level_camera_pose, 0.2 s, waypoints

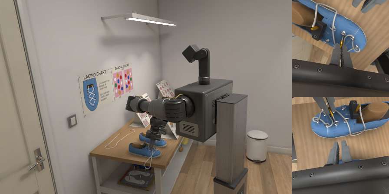R 19 774 1544, -43 80 -42, -87 -25 42, 8. L -14 769 1449, -23 97 4, 96 24 -18, 5. Base. Camera 852, -2 25 97, 100 7 0
R505693636457580458413475542008 L497692612477597504596524482005 B500500500

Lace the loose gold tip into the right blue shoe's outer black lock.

R504694635457580458413475542009 L496693614477597509594524475000
